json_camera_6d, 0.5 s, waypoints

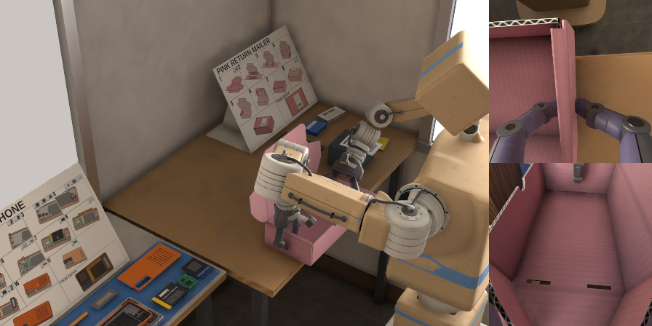R 249 118 2108, -46 86 -22, -82 -32 47, 126, tips 0 -86 139, 0 86 139. L 117 218 1967, 6 78 63, -60 53 -60, 3, tips 0 10 141, 0 -9 141. Base. Camera 2135, 0 -82 -57
{"right": {"position": [0.249, 0.118, 2.108], "rotation": [-0.329, -0.398, -0.856, -0.823, -0.323, 0.466], "gripper": 0.126, "thumb": [0.000, -0.086, 0.139], "index": [0.000, 0.086, 0.139]}, "left": {"position": [0.117, 0.218, 1.967], "rotation": [0.795, 0.344, -0.499, -0.604, 0.527, -0.598], "gripper": 0.003, "thumb": [0.000, 0.010, 0.141], "index": [0.000, -0.009, 0.141]}, "base": [0.000, 0.000, 0.000]}

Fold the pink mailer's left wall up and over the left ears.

{"right": {"position": [0.249, 0.118, 2.108], "rotation": [-0.334, -0.401, -0.853, -0.823, -0.318, 0.471], "gripper": 0.126, "thumb": [0.000, -0.087, 0.139], "index": [0.000, 0.086, 0.140]}, "left": {"position": [0.115, 0.229, 1.972], "rotation": [0.797, 0.345, -0.497, -0.605, 0.455, -0.654], "gripper": 0.000, "thumb": [0.000, -0.007, 0.132], "index": [0.000, 0.018, 0.126]}, "base": [0.000, 0.000, 0.000]}
